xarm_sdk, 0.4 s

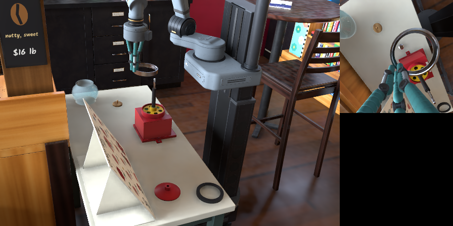R 409 -36 265, 2 0 -100, -96 -26 -2, 8. Camera 845 1410 920, -34 -79 -50, -93 36 6
arm.set_servo_cartesian([408.8, -36.1, 264.6, -179.0, -0.4, -74.8])
arm.set_gripper_position(52)

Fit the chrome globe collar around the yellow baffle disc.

arm.set_servo_cartesian([413.2, 51.0, 327.2, -179.3, -0.2, -74.8])
arm.set_gripper_position(0)
